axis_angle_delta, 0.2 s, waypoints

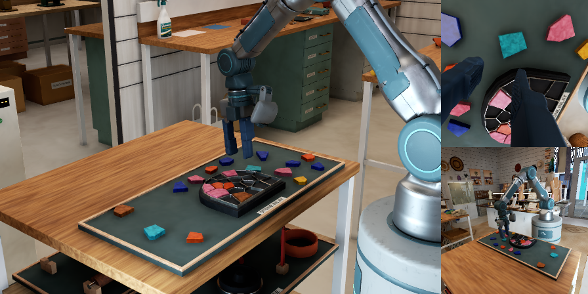R 502 -300 959, -14 8 -99, -89 41 16, 42. Base. Camera 134 1071 1516, 29 -89 -35, -95 -30 -1

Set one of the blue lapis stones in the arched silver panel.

position: -1.2 -7.1 -0.1; rotation: 0.01 0.05 1.00 23.5
base: 0.0 0.0 0.0
